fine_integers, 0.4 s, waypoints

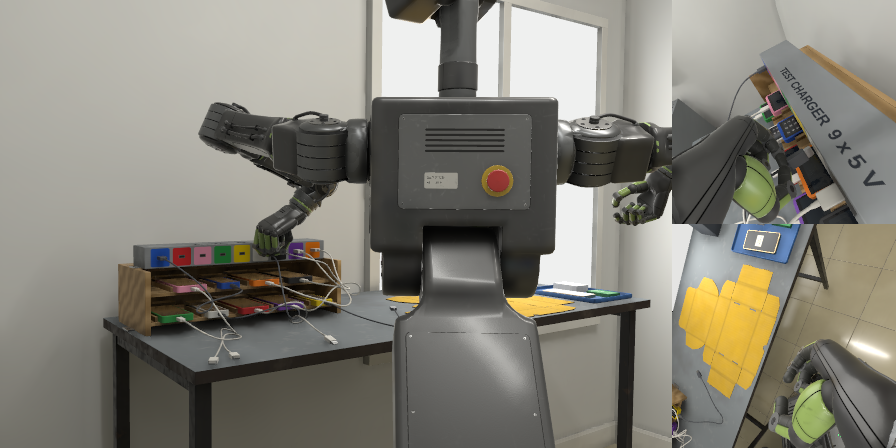R 471 -420 265, -3 91 -42, 55 -33 -77, 8, tips 17 30 107, 18 64 108, 6 44 74, -10 40 66, -21 39 59. L 467 377 149, 23 14 -96, 58 -82 1, 0, tips 18 -38 105, 19 -49 108, 7 -45 62, -10 -43 56, -22 -42 51. Base. Camera -1056 143 303, 100 5 -5, 5 -100 1
47103,-42008,26528,-19239,-5998,-3381,842,1730,3022,10656,1799,6366,10757,578,4363,7446,-982,4004,6616,-2139,3903,5931,46707,37661,14864,-29027,-9244,-4037,0,1817,-3765,10547,1940,-4915,10790,671,-4478,6240,-1026,-4337,5573,-2200,-4170,5076,0,0,0

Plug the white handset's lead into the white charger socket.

47120,-42046,26502,-19241,-6001,-3382,852,1732,3009,10656,1750,6317,10774,569,4381,7476,-987,4004,6628,-2091,3919,5908,46827,37531,14902,-29630,-9545,-4586,46,1917,-4765,10042,2242,-3812,9984,665,-4479,6231,-1037,-4358,5535,-2160,-4171,5083,5,1,0
